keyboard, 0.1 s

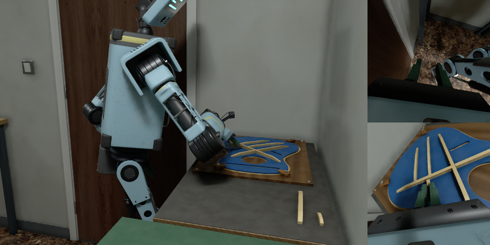R 238 454 1464, 67 61 42, 42 16 -89, 8. L -177 732 1749, 62 76 -18, -28 1 -96, 36. Base. Camera 1360, 0 24 97, 100 0 0

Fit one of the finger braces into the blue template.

R> f3 x8
